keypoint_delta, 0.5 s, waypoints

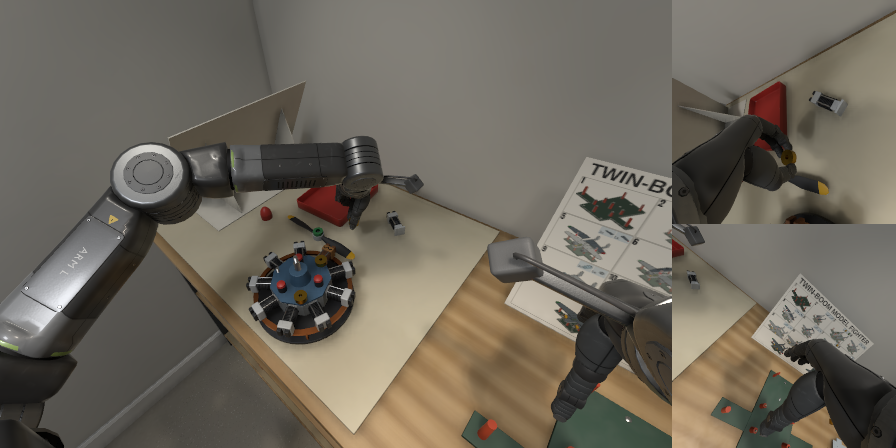R 222 324 130, 0 100 0, 67 0 74, 96, tips 15 -12 123, 21 106 124, 4 106 125, -13 107 122, -28 104 102. L 4 475 523, -23 97 -7, -14 -11 -98, 16, tips 16 -31 124, 24 -64 125, 6 -61 124, -10 -43 56, -22 -42 51. Base. Camera 1398, -5 68 73, 100 8 0

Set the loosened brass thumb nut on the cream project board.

R499499500501501501501501501 L522548513497502530503498498t500489497i499508498m500504499r500500500l501501501
